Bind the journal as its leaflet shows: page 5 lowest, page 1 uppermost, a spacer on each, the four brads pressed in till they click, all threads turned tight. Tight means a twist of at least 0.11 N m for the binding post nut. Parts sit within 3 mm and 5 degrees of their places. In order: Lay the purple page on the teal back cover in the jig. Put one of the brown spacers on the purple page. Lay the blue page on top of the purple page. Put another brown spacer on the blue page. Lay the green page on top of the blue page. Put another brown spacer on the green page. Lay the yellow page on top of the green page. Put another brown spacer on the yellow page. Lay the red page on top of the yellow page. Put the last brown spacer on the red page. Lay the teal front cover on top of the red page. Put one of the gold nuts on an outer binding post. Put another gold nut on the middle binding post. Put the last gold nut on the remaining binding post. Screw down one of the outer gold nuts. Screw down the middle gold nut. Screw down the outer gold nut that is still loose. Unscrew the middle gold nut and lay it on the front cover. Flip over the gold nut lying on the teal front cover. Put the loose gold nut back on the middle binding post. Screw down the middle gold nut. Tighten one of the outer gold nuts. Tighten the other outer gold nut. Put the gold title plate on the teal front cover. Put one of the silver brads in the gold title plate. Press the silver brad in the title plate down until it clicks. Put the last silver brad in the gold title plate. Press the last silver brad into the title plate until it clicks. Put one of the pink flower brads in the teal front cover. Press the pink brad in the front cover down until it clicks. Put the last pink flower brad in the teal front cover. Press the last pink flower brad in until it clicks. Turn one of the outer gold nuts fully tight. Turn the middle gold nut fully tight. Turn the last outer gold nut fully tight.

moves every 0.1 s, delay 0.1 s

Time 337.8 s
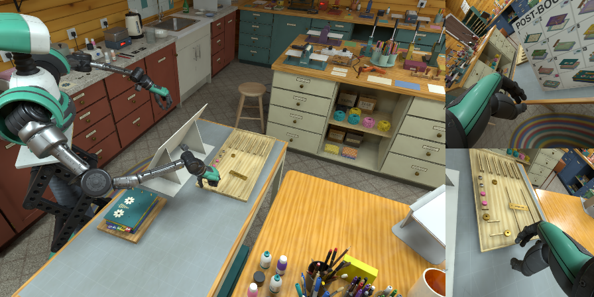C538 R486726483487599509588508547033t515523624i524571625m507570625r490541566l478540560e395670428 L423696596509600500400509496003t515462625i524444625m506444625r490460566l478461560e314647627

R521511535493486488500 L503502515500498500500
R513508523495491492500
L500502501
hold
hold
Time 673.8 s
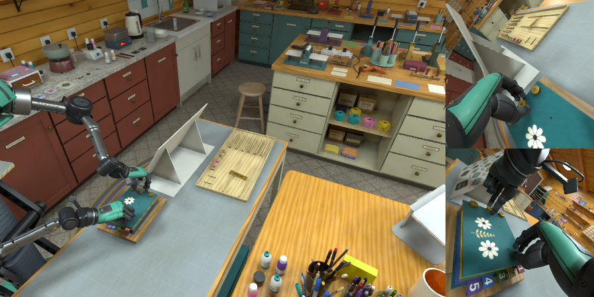C538 R410722431536590524575457549003t515538624i523556626m506556626r490540566l479539560e308688359 L415723467500600500426500432018t522470624i524439625m506436626r490457556l478459551e352656518

L502503501500560500500t493500500i500505500m500506500r500502510l501502508
Rt499486502 L502503500500560501500t496499500i500505500m500506500e483479534
L502502501500557501500i500505500m500506499
L502502500500552501500i500505500m500506499e494477516
L502502500499547501500l500500501e503471507
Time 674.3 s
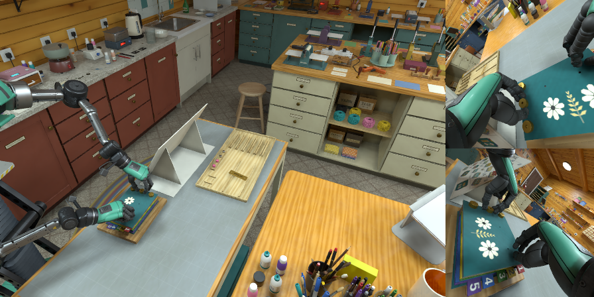C538 R410722431536590524575457549002t515539624i523556626m506556626r490540566l479539560e308688359 L415723466499600501401499516020t515474624i524439625m506439626r491460566l479461559e344646536

L504501500499534500500i500501500m500502500
L504503501t500495499i499502499m500501499r500500499e505487499
L503504501499502500500t500490498i499505498m500503498r500500497l500500498e502496499
Lt501487497i499506498m500504498
L502502501500488501500i499506498m500504498r500500497l501500497
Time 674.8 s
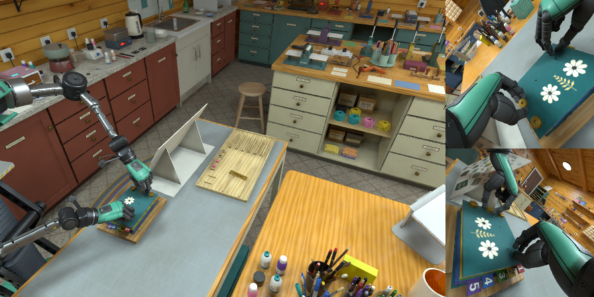C538 R410722431536590524575457549002t515539624i523556626m506556626r490540566l479539560e308688359 L415723466500600500419500558015t515471624i524442626m506442625r491460564l479461559e345638537

Rt498485503 L503503501500474501500t501488497i499507498m500506498r500500497l501499497
L504502501499463500500t502488497i498508498
L504502501499454499500t502487496i498508497m499507497r499500497l500500498
L504502501500447499500t503486496r499500497l500500498e513516479
L504502501500442499500l500500498e519516469
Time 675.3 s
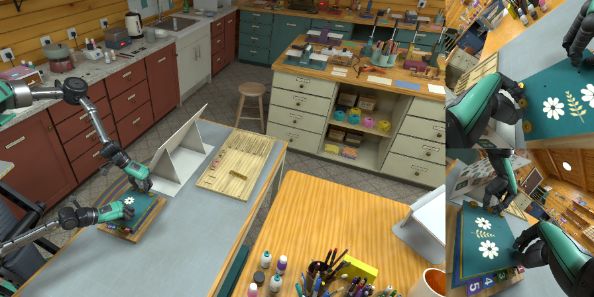C538 R410722431536590524575457549002t515539624i523556626m506556626r490540566l479539560e308688359 L415724466499600499400500508013t513470624i524443625m506443625r490460560l479460555e345643536

L504501501500441499500t506486497r500499497l500499498e522517461
L503501500500440500500e521518455
L503502499500440500500t510485496m500503499l500499498
L503502498500441500500
L503502499500442500500t510485496r500498499l500499499e514514448
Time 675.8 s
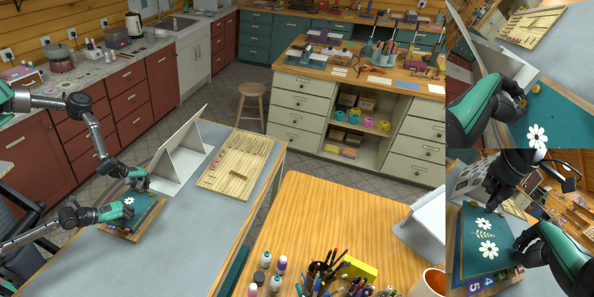C538 R410722431536590524575457549003t515538624i523556626m506556626r490540566l479539560e308688360 L415724467500600500440500420012t510471624i524443625m506444624r490459557l478459552e354652519

L503502499500455501500
Rt499485502 L502502500500475501500m500507497
Rt499486502 L501501500500490501500t501490497i499504499m500509496
L501500500500495501500t498491497i499504499m500511495
L501500500500496501500t497490497
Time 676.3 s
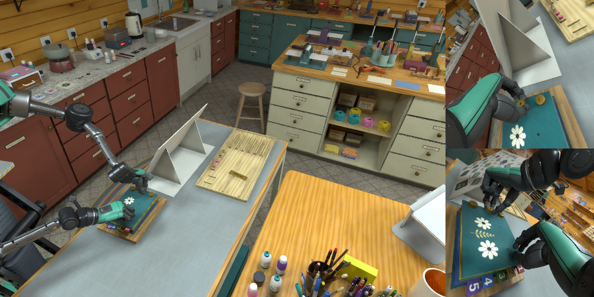C538 R410722431536590524575457549003t515538624i523556626m506556626r490540566l479539560e308687359 L416723467500600500489500401010t520468624i523445625m506440626r490457556l478458551e358656504

hold
hold
L502501500500503500500t498493498i500502499m500507497
L502502500500504500500t500498500i500501500m500502500
Rt499487503 Lt500501500i500499500m500499500
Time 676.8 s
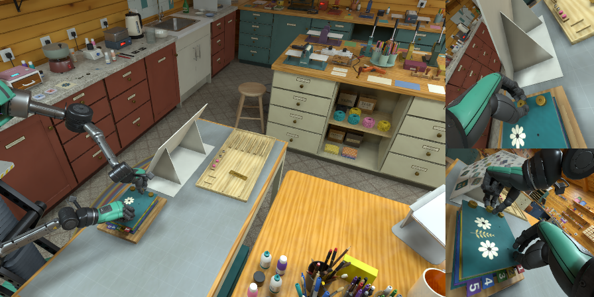C538 R410722431536590524575457549003t515538623i523556626m506556626r490540566l479539560e308687359 L415723467500600500491500400011t519468624i523446625m506441626r490457556l478458551e358656503

L502503500499505501500t500501500i500498500m500498500
L502502500499520501500t500502500i500497500
L502502500500538500500t500502500i500497500m500498500
L502502501500548500500t499506500i500490500m500492499r500501502l500501501e493487538
L502502501500550500500t498505500i500490500m500493499r500503503l500500503
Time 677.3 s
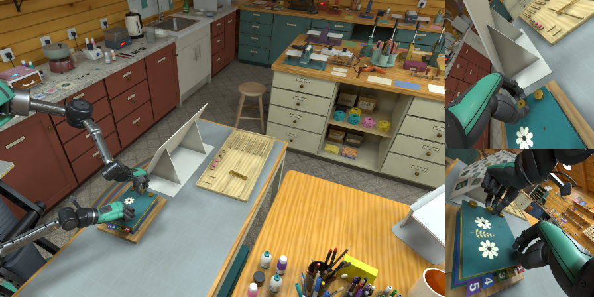C538 R410722431536590524575457549003t516539624i523556626m506556626r490540566l479539560e308687359 L415723467500600500456500410017t519471624i524441625m506437626r490457556l478458551e356655509

L503502501500550500500t497502500r500502506l500501504
L502502501500548500500i500497501m500499500r500501504
L503501501500531500500r500500503l501503504e492488521
L503502501500513500500t499500500r500500502l501502503
Rt499488504 L503502500r500500502l501501503
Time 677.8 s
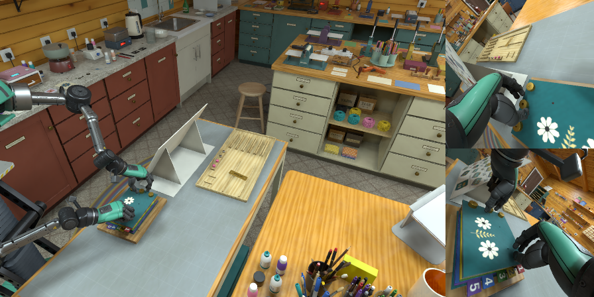C538 R410722431536590524575457549003t515538624i523556626m506556626r490540566l479539560e308688359 L415723467500600500408500460029t516475624i524432626m506431625r490460562l478461557e350648527

Lr500500502
Lr500500502l500500502
Rt499487502 Lr500500502
hold
L501504500
L499505500t500498500i500504500m500503500
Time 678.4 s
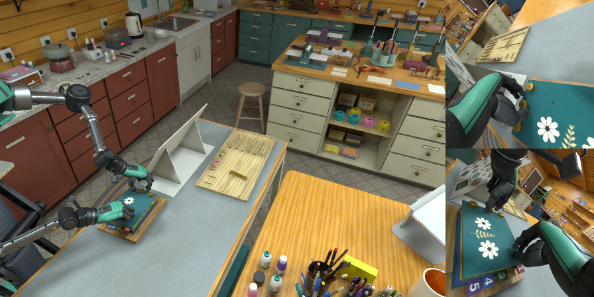C538 R410722431536590524575457549002t515539625i523556626m506556626r490540566l479539560e308688359 L415723467500600500408500461029t515475624i524432626m506431625r490460566l479461560e350647527

Rt498486502 L498506500t500496500i500506500m500505500
Lt500496500i500506500m500505500
L502504501500499501500t500496500i500506500m500505500
L503503501500498501500t500496500i500506500m500505500
L502502500500497500500i500507499m500505500
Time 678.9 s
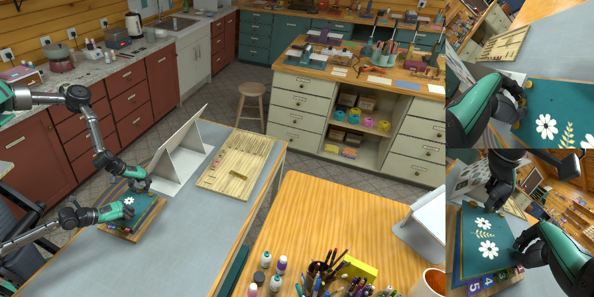C538 R410722431536590524575457549003t515539624i523556626m506556626r490540566l479539560e308688359 L414724467500600500408500460017t515471624i524439626m506438625r490460566l479461560e350648527

L502502500500496500500t500501500i500501499m500505500
Lt500497499i499504499m500501499
Lt501490498i498507498m500504498r500500499l500499498
Lt501486496i498509497m500505497r500500497l501500497
Ll501499497
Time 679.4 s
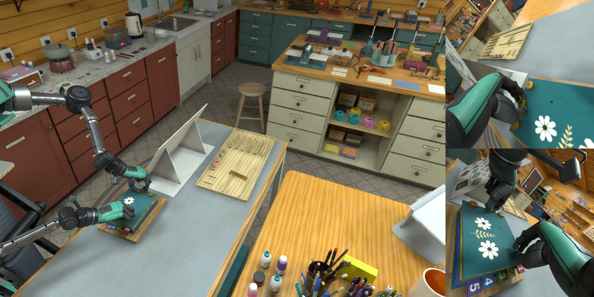C538 R410722431536590524575457549003t515538624i523556626m506556626r490540566l479539560e308688359 L414724466500600500410500456014t515469624i524441626m506440625r490460565l478461559e351648526

Lr500500497l501499497
Lm499506498r500500497
Rt499486503 Lt502488497r500500497l500500498
L502502500r500500497l500500498
hold
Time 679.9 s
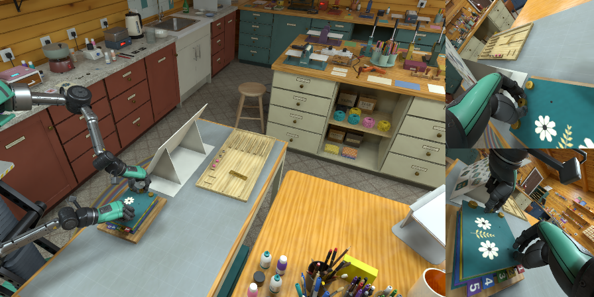C538 R410722431536590524575457549003t515538624i523556626m506556626r490540566l479539560e308688359 L414724466500600500410500456013t515469624i524442626m506441625r490460560l479460555e351648526

Lr500499497l500499498
L501502500
Rt499487503
Lr499499499l500499498
L502502500500497500500t502486496i498510497m500507497
Rt499487502 L502502500499491500500t502484495i498511496m500508496r499499499
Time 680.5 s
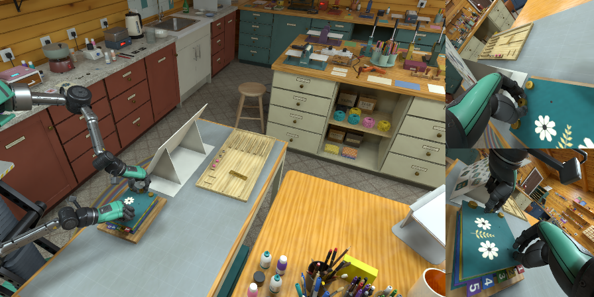C538 R410722431536590524575457549003t515538624i523556626m506556626r490540566l479539560e308688359 L414724466500600500410500456013t515469624i524441626m506440626r490459557l479459552e351648526

L502501501499486500500t503483495r500498499
L502501501500483501500
L502500500500482501500
L501500500500482500500t502486496i498510497m500507497
L501500500500483500500t501487496i498509497m500506497
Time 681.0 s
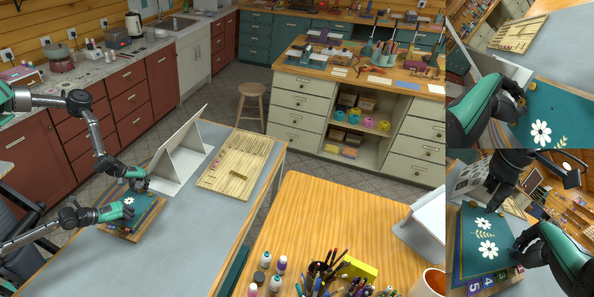C538 R410722431536590524575457549003t515539624i523556626m506556626r490540566l479539560e308688359 L414723466500600500422500437013t515469624i524442626m506441625r490457556l478458551e352651522

L502500500500484500500t502486496i498510497m500507497e507502485
L502500500500486501500t502484495i498511496m499508497
L502500500500488501500i498512496m499508496
L501501501500492500500t502483495
L501502500500496500500
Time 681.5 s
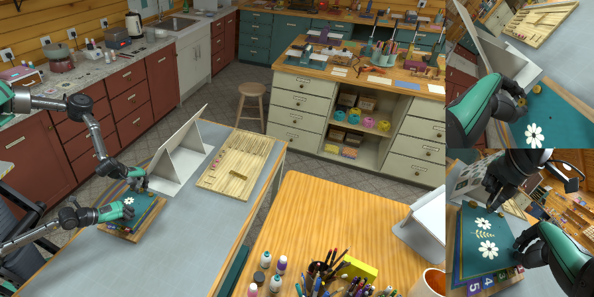C538 R410722431536590524575457549003t515538624i523556626m506556626r490540566l479539560e308688359 L414722466500600500441500419012t515468624i525442626m506441625r490457556l478458551e355652516

hold
hold
L502502501
hold
Lt501486495
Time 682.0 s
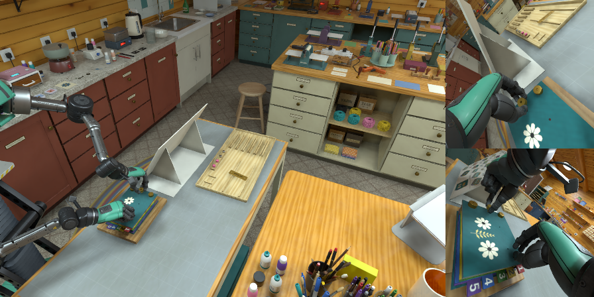C538 R410722431536590524575457549003t515538624i523556626m506556626r490540566l479539560e308688359 L414722466500600500444500417012t516467624i525442626m506440625r490457556l478458551e355653515

hold
hold
R501509500 Li497509496m500507497
R501502500
R502494499 Lt502486496i497508497
